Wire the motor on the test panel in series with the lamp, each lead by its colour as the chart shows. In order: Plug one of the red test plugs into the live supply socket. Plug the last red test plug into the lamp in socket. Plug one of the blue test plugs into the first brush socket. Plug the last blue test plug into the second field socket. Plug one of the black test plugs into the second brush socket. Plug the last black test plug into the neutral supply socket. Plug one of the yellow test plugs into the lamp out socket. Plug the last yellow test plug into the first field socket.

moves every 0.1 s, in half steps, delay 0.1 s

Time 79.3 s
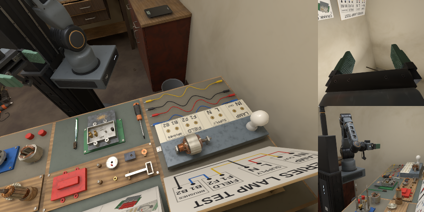C555 R398566333598507481519500598094e381508398

hold
B500500505
B500500516
B499500533
R502500500 B499500548
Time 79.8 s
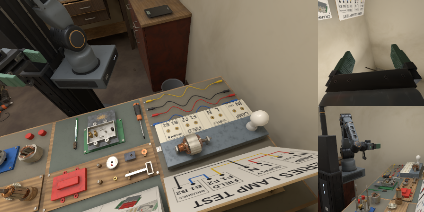C555 R399566333598507482518500598094e382508398

B499500560
B498500567
B498500571
B498500570
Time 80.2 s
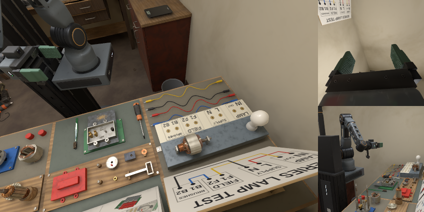C555 R414566340600507502498500600094e383508400

B499500566
B499500557
B499500545
B499500531
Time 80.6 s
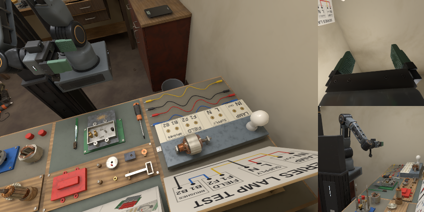C555 R426566349598507521479500598094e385508402

B500500515
R498500500 B504500504
B515500502
R502500500 B529500505
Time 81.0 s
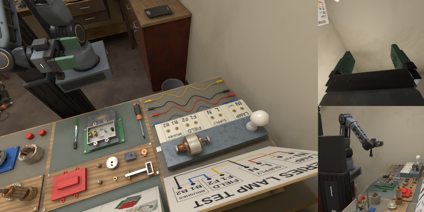C555 R429566351597507525475500597094e386508403

B542500508
B552501511
B558501513
B561501513
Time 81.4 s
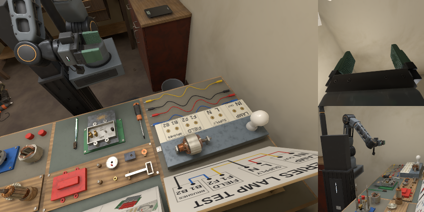C555 R449566360596507528472500596094e402508409

B560501511
B556501511
B550500509
B540500507
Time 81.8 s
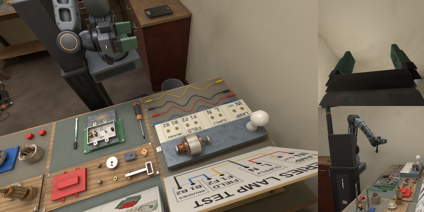C555 R475566372595507531469500595094e426508419

B527500506
B513500504
B504500498
B500500491
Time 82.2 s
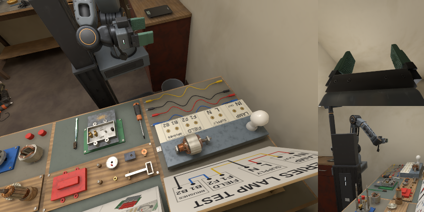C555 R485566376594507532468500595094e438508425

B501500481
B502500471
R500500500 B503500462
B503500455
